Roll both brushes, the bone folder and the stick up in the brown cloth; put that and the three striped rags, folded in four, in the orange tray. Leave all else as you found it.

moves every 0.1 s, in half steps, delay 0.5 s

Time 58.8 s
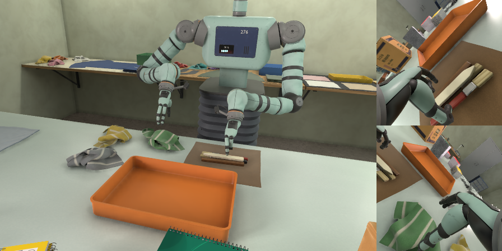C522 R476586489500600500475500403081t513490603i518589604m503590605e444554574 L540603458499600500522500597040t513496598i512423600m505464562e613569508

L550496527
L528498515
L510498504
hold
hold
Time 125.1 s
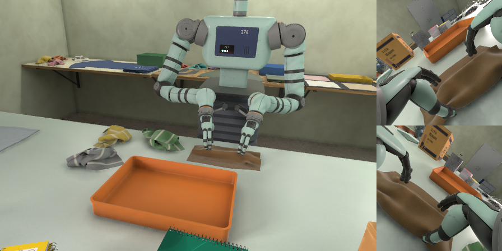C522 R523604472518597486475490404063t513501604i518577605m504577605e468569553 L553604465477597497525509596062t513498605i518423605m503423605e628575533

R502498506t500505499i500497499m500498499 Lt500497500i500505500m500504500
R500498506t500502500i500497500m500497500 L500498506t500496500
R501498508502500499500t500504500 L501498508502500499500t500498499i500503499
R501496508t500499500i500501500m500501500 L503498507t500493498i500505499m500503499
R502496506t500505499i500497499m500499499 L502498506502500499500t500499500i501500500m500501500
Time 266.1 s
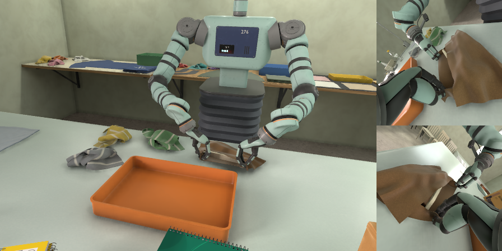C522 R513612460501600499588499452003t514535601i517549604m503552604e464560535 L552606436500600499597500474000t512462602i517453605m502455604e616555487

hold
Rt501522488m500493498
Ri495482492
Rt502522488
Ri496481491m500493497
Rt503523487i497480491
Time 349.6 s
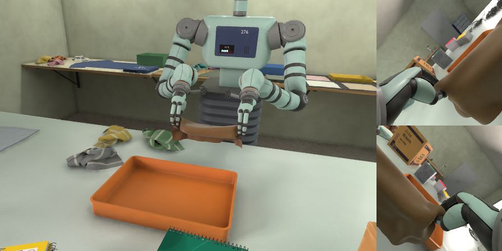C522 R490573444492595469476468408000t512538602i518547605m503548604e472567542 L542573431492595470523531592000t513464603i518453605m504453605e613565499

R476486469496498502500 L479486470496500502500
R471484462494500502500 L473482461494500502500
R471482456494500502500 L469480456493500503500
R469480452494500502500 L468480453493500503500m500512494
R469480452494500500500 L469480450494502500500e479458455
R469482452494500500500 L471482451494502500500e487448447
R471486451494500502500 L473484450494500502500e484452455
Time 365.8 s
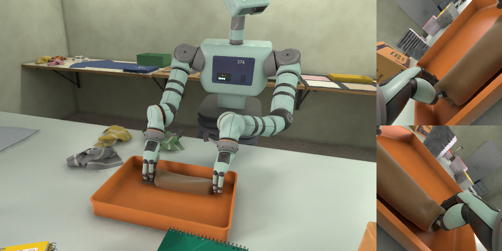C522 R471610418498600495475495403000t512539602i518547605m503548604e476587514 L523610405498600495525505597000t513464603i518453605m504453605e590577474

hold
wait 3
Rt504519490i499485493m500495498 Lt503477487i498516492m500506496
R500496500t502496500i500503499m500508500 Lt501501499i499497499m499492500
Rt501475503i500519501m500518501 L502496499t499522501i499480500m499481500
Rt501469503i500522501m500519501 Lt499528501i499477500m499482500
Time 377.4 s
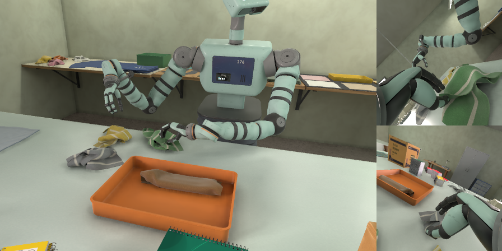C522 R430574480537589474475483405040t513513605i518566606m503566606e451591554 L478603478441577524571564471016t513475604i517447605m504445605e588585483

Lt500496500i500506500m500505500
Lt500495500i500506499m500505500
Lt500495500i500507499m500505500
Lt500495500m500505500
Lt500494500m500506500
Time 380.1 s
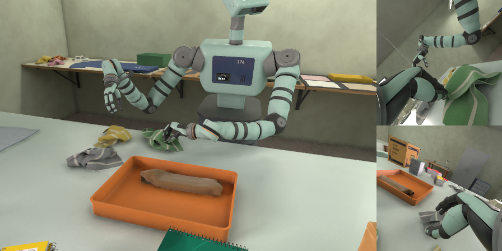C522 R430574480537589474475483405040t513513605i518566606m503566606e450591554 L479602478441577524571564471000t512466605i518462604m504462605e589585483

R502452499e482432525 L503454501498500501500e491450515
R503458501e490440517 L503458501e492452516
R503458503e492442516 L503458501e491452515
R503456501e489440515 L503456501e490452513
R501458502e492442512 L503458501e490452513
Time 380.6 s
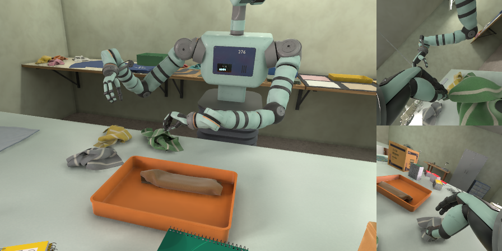C522 R430562481537589473475482405040t513513605i518566606m503566606e442573568 L479590478440577524571564471000t512466605i518462604m504462605e587575487

R501458502e492442512 L503460501e490452513
R503460501e494444511 L503460501e490452513
R503458501e493444509 L503458501e490452513
R503458501e491442510 L503458503e490452513
R503456501e489438511 L503456503e491452510
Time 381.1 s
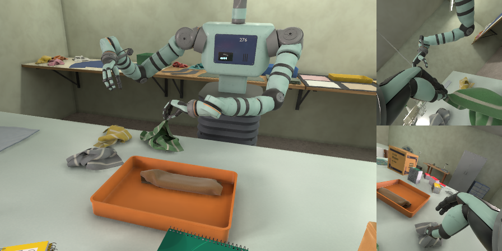C522 R430550481537589473475481405040t513513605i518566606m503566606e438555574 L479578478440577523571564470000t512466605i518462604m504462605e586562491

R503456501e491440510 L503458501e491452510
R503458501e492442508 L503458501e489452511
R503460501502500499500e492442508 L503458501502500499500e489452511
R503458503e490438508 L503458501e489454511
R503460501e491438510 L503462501e491456510
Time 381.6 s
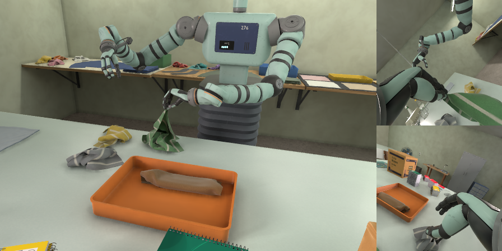C522 R430540480537589473475481405040t513513605i518566606m503566606e435539578 L479568478440577523571564470000t512466605i518462604m504462605e584549494

R503464501e491440510 L503464501e489456511
R503472501e496446510 L503472503e488456513
R503484501e493458509 L503484503e489472511
Re492474508
hold
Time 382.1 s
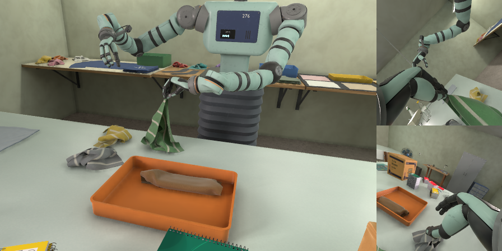C522 R430529480537589474475482405040t513513605i518566606m503566606e433522581 L479557478440577524571564471000t512466605i518462604m504462605e582536497

hold
hold
L503494501
hold
hold
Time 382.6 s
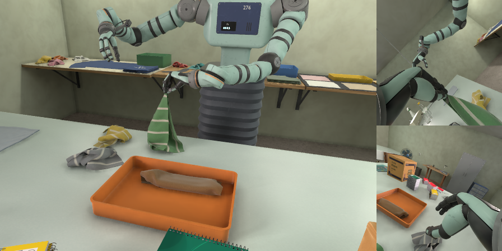C522 R430525480537589474475482405040t513513605i518566606m503566606e431509584 L479553478440577524571564471000t512466605i518462604m504462605e580528500

hold
hold
hold
hold
hold
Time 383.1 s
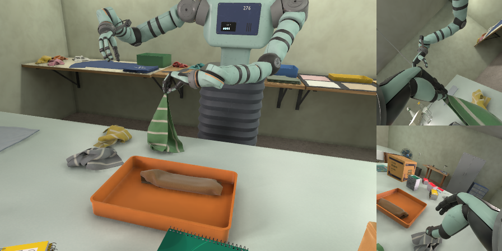C522 R430525480537589474475482405040t513513605i518566606m503566606e431509584 L479553478441577524571564471000t512466605i518462604m504462605e580528500

hold
hold
hold
hold
hold
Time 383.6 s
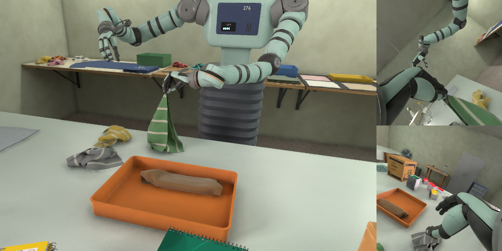C522 R430525480537589474475482405040t513513605i518566606m503566606e431509584 L479553478441577524571564471000t512466605i518462604m504462605e580528500

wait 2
R503500503499500498500 L510488498500494500500
R503508503500500496500 L520478496499488498500e533516495
R507514501500498494500 L526472496499484498500e549516488
R510516503499498492500 L531468496499480498500e559514480
R510520503498498490500 L536464494499478498500e565508475
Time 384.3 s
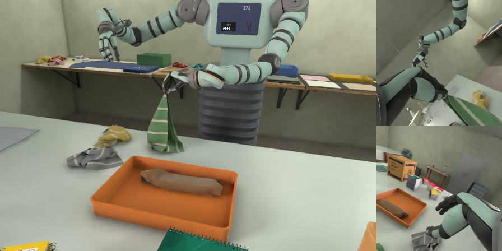C522 R430525480537589474475482405040t513513605i518566606m503566606e431509584 L479553478441577524571564471000t512465605i518462604m504462605e580528500

R510524503499498487500 L540462492500476496500e568498470
R512526502499498487500 L540462492500474496500e567490468
R512526502499498487500 L541462494501472497500e558494478
R512526502499498487500 L541466494500472496500e544506497
R513526501499498487500 L538468493500474496500
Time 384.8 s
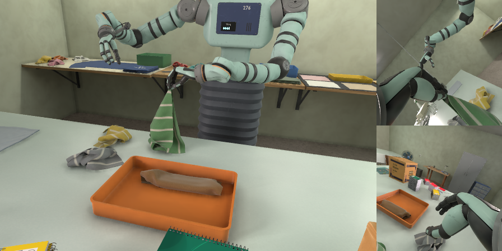C522 R431528480542587474475483405040t513513605i518566606m503566606e432512584 L484548476440578516575562479000t512465605i518461604m504462605e590532497

R513524501500498489500 L536474492500474496500
R515522500498498490500 L536478492502474495500
R516524502498500490500 L536480492502474495500
R518524501500500489500 L536482492502474495500
R522522500501498491500 L535482490502474495500
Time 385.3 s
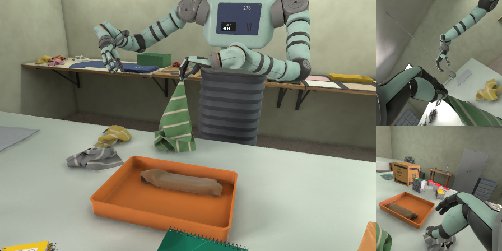C522 R434536480553581474475485404040t513513605i518566606m503566606e435518583 L494538473441581500581559499000t512465605i518461604m504462605e607532492

R523522499499498492500 L533484491502474495500e502510516
R523524499498500490500 L534484493501474493500e506504508
R526524500500500489500 L536484492501472493500e502506510
R530524499501498491500 L535486490502472495500e500506506
R530524499501498491500 L533486491502472495500e503502501
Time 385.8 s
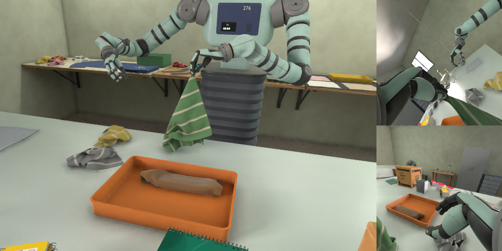C522 R438543480561575474475487404040t513513605i518566606m503566606e439523583 L504533470446584488581555520000t512465605i518461604m504462605e611538498

R530524499500500489500 L533486491502472495500e498502505
R532524498500500489500 L533488491502472495500e497500503
R534524499500498489500 L534490493502472495500e499498498
R534522499499498492500 L534490493504474494500e494502500
R535522496499500492500 L533494491504474494500e494500500
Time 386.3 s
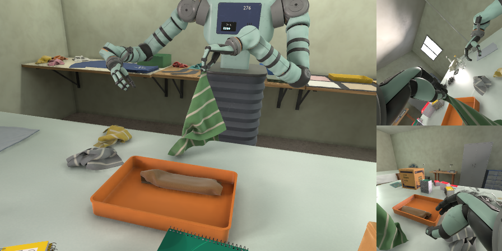C522 R445551480568568475475489404040t513513605i518566606m503566606e443529582 L513529467456587477576550542000t512465605i518461605m504462605e613540501

R538524497501500491500 L533494491505474496500e498498496
R540524497503500490500 L533494491505474496500e496500502
R545524494502500488500 L535498490505474496500e494502502
R553524493500498489500 L537498489505474496500e499500498
R560526493500498489500 L539498490505472496500e500498494
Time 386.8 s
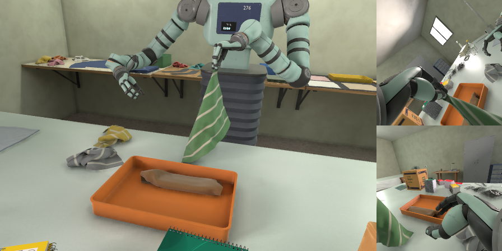C522 R453558479575561475475491403040t513513605i518566606m503566606e449534581 L522527464467589469565545562000t512464605i518461605m504462605e612540502

R563526491502500488500 L539496490505470496500e498496494
R563526491502500488500 L537496489503472497500e496496495
R560522493502500488500 L533496491504474498500e494498496
R553520493503500490500 L529496492504478498500e490502502
R541514494501500493500 L523496493503482497500e491502504
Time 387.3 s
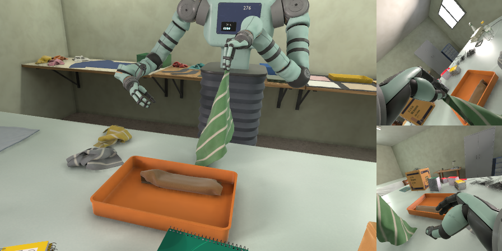C522 R465566477581553476475495403040t513513605i518566606m503566606e456539580 L532527460478592467549539578000t513464605i518460605m504462605e612540502

R529508497500500496500 L516498496501488497500e494498502
R517504499 L509498501500494500500e498500501
Le499500498
R503496501
hold
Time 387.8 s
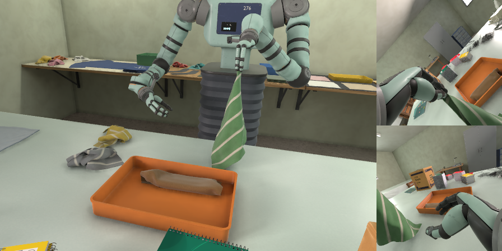C522 R481573475587545477475499403040t513513605i518566606m503566606e465545577 L541527457488594467528535589000t513464605i518460605m504462605e611540501

hold
hold
hold
hold
hold
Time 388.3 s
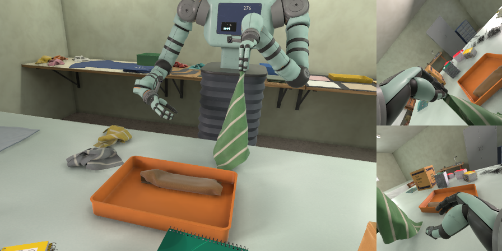C522 R485575474587543477475500403040t513513605i518566606m503566606e467546577 L543527457491594467523534591000t513464605i518460605m504462605e611540501

hold
hold
hold
hold
hold
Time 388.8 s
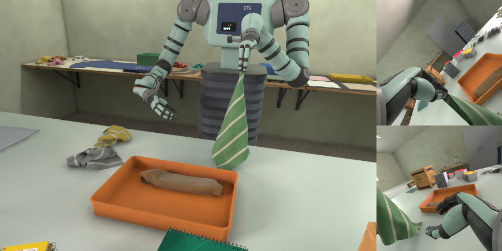C522 R485574474587543477475500403040t513513605i518566606m503566606e467546577 L543527457491594467524534591000t513464605i518460605m504462605e611540501

hold
hold
hold
hold
hold
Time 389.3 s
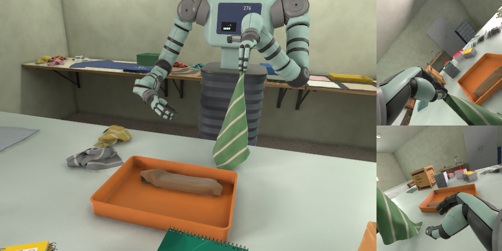C522 R485574474587543477475500403040t513513605i518566606m503566606e467546577 L543527457491594467524534591000t513464605i518460605m504462605e611540501

hold
hold
hold
hold
hold
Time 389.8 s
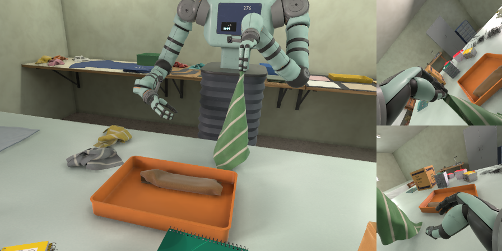C522 R485574474587543477475500403040t513513605i518566606m503566606e467546577 L543527457491594467524534591000t513464605i518460605m504462605e611540501

hold
hold
hold
hold
L503494501499504498500
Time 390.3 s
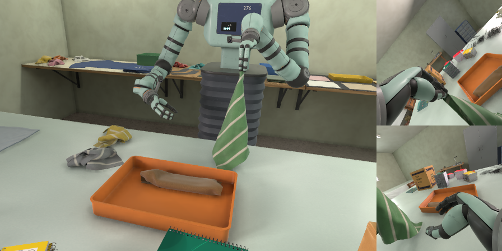C522 R485574474587543477475500403040t513513605i518566606m503566606e467546577 L543527457491594467524534591000t513464605i518460605m504462605e611540501

L503490503498510496500
R502496499500498500500 L503488503498516496500
L505488502498520496500
R502496499500498500500 L506486504496522495500
R503496497 L506484504496524495500
R503496497500498500500 L506484504498528494500e537476474
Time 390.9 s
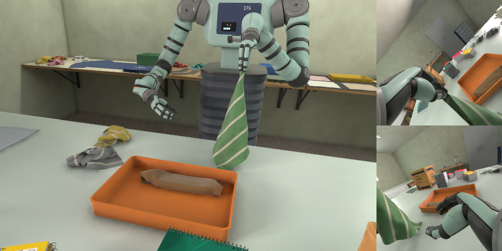C522 R485574474587543477475500403040t513513605i518566606m503566606e467546577 L543526457491594467526534590000t513464605i518460605m504462605e611539501

R502496499500496500500 L506484504497530493500e541472472
R502496499 L506484504495530493500
R503494497500496500500 L507482506495532493500
L507484506496532491500
R501496497500498500500 L506484504496532491500
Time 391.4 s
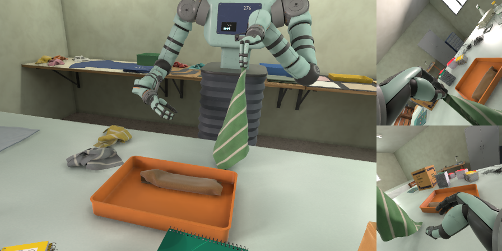C522 R485574473588543479477500403040t513513605i518566606m503566606e466546576 L544523457489593466546535582000t512464605i518460605m504462605e618536496

R501496497500496500500 L506486504495530493500
R503496497498496501500 L506488504495530493500
R503494497498496501500 L506490504495530493500
R501494497500496500500 L506490504495528493500
R501496497 L506492504495526493500
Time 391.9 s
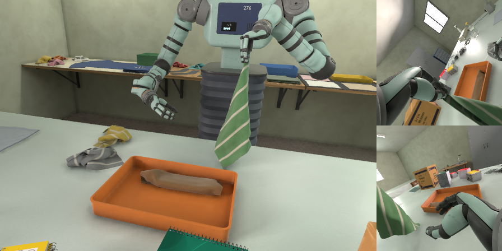C522 R485574472589542482480500402040t513513605i518566606m503566606e466545574 L545520458486593466570533563000t512464605i518460605m504462605e628529490

R503496497500496500500 L506494504495526493500
R503496497 L507494506493526494500
R502496495500496500500 L505494507493526494500
R502494495500496500500 L506494504495528493500
R502494495500496500500 L506494504495528493500
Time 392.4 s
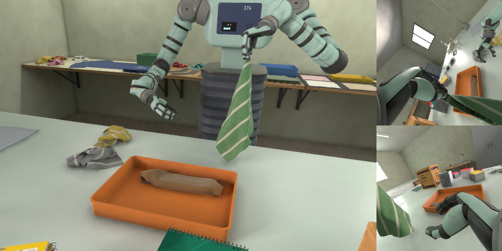C522 R486573471589542485484500401040t513513605i518566606m503566606e465545571 L546517459483592465587530539000t512464605i518460605m504462605e636522487

R505496496501494502500 L506496504495528493500
R505496496501494502500 L506496504492528492500
R502496495498496501500 L506496504492530492500
R502496495498496501500 L505494507494530492500
R504496494501494502500 L504494505494528492500
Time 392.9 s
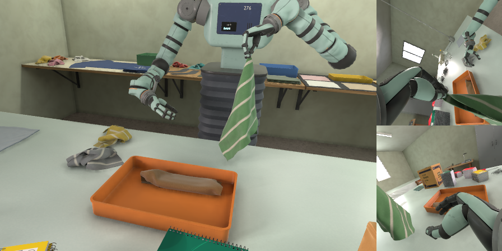C522 R486573469590542488487500401040t513513605i518566606m503566606e464544568 L548516459480591465595526514000t512463605i518460605m504462605e642517485

R504496494501494502500 L504496505492528492500
R504494494500494500500 L504496505492528492500e497492493
R504494494500494500500 L505496507492528492500
R504496494500496500500 L504498505492528490500
R504496494499496503500 L502496506494526492500
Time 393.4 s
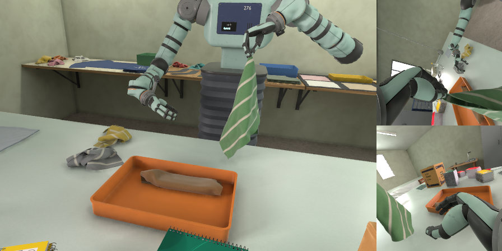C522 R487573468590543492492500400040t513513605i518566606m503566606e463544565 L549516460478591465597520489000t512463605i518460605m504462605e645512483

L502496504496516495500
R501496502500498500500
hold
L502498504
hold
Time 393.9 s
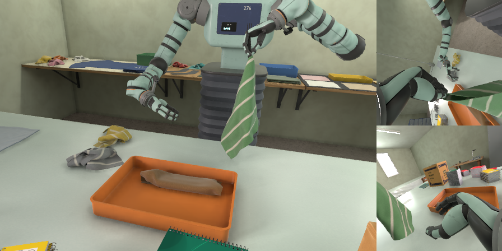C522 R488572466590543498497500400040t513513605i518566606m503566606e462543561 L550516461475590464591509460000t512463605i518460605m504462605e644508481

hold
hold
hold
R501496497500498500500 L502496504497510497500
R504496494500496500500 L502496506492522492500
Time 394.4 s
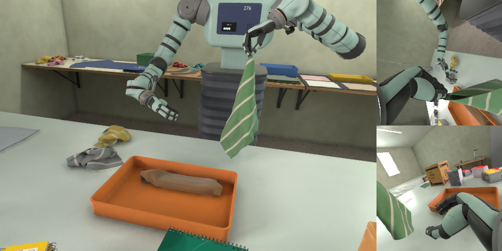C522 R488572465590544499499500400040t513513605i518566606m503566606e462542559 L550516461475590464589507455000t512463605i518460605m504462605e644507480

R504496494500494500500 L502498506490526491500
R505496496501494502500 L502498506490526491500
R504496494501494502500 L503498507490526491500
R504494494498494501500 L503498507488526492500
R505494496498494501500 L501496508488526492500
